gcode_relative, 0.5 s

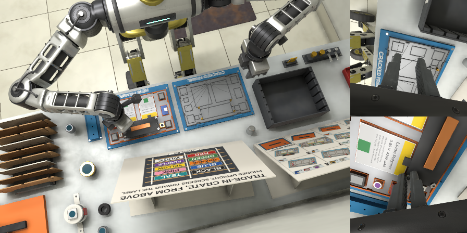R 360 -203 25, 0 0 -100, 84 55 0, 7. L 310 255 111, 0 0 -100, 100 -1 0, 25. Base. Camera 668 -67 989, -29 5 -96, 25 97 -2

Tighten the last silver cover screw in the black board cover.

T1 G91 G1 X0.4 Y0.0 Z-0.5 A-0.1 B0.2 C-28.3 S0.0
